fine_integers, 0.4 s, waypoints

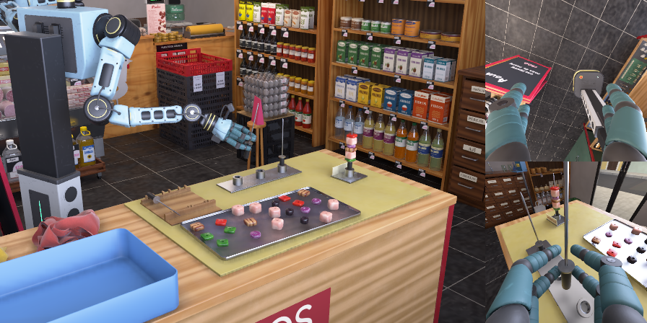R 221 -645 154, 45 -77 -45, -86 -50 0, 12, tips 19 -14 131, 19 14 131, -19 15 131, -19 -15 131. L 419 342 382, 0 0 -100, 0 -100 0, 112, tips 19 66 131, 19 -66 131, -19 -66 131, -19 66 131. Base. Camera -1354 -1589 751, 80 49 -34, 53 -85 0
22088,-64502,15363,20020,-11472,12264,1213,1858,-1433,13099,1857,1400,13098,-1857,1478,13139,-1857,-1463,13140,41890,34205,38217,31396,2,-31,11170,1856,6610,13104,1857,-6609,13103,-1857,-6609,13104,-1857,6614,13101,0,0,0

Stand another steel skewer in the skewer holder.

25881,-66776,12003,19278,-9480,14648,1222,1857,-1451,13105,1857,1354,13112,-1857,970,13008,-1857,-938,12915,41944,34135,38221,31405,-10,-20,11170,1856,6610,13104,1857,-6609,13104,-1857,-6609,13104,-1857,6614,13101,-1,1,0
